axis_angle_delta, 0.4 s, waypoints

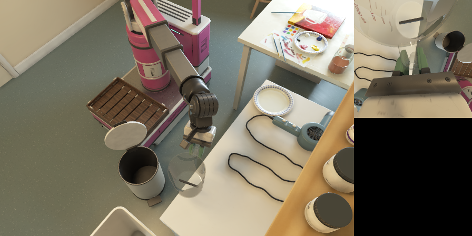R 481 788 968, 43 14 -89, 30 -95 -1, 22. Camera 775 1019 1792, -37 -38 -85, -62 78 -8

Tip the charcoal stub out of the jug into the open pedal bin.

position: 1.8 -10.5 -1.1; rotation: -0.08 0.09 0.99 12.1; gripper: 0.0
